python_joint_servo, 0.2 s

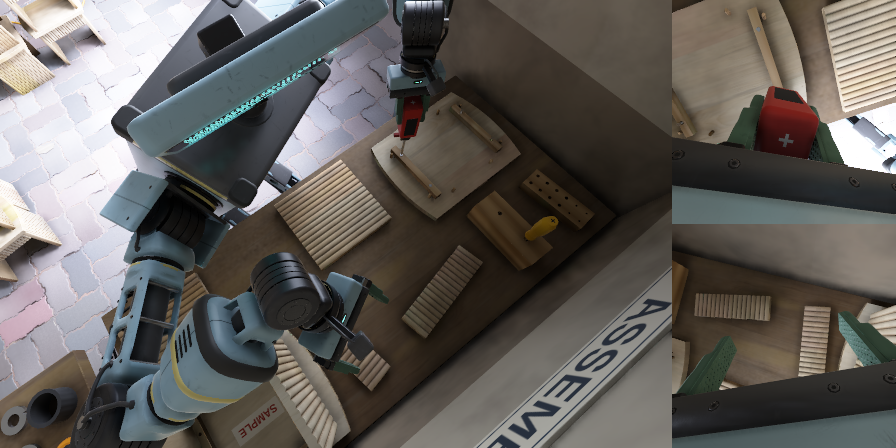R joints 148 60 -82 121 -91 92 -119, 502 -266 296, 53 3 -85, 2 -100 -3, 110. L joints 145 62 -86 131 110 -87 13, 395 215 215, 13 -19 -97, -85 -53 0, 42. Torso joints 307. Base. Camera 497 -289 880, -20 27 -94, 89 44 -6
right.servo_j([2.585, 1.049, -1.430, 2.117, -1.593, 1.600, -2.077])
right.gripper.move(0.110)
left.servo_j([2.533, 1.083, -1.501, 2.288, 1.918, -1.527, 0.233])
left.gripper.move(0.042)
torso.move(0.307)
base.move(0.000, 0.000, 0.000)

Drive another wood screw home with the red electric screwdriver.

right.servo_j([2.584, 1.045, -1.431, 2.113, -1.594, 1.600, -2.078])
left.servo_j([2.514, 1.089, -1.513, 2.296, 1.897, -1.513, 0.219])
left.gripper.move(0.032)
